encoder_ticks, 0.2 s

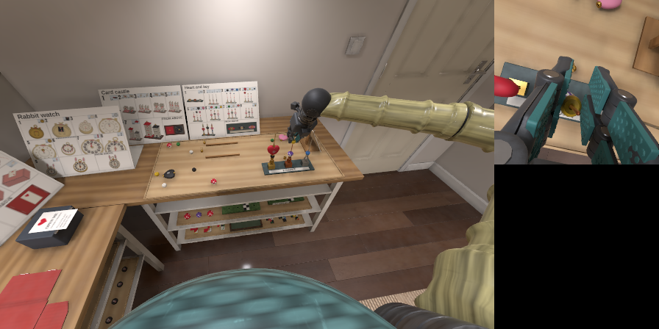R joints 108 62 74 120 73 71 61, 736 -287 190, 47 0 -88, 0 -100 0, 19. Torso joints 576. Base. Head -7 45. Camera 131 -11 652, 70 -9 -71, -12 -99 0
3279,2757,2889,3415,2877,2858,2745,19,576,0,0,2048,1968,2560

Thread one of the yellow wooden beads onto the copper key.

3257,2759,2875,3420,2846,2836,2759,14,575,0,0,2048,1967,2560
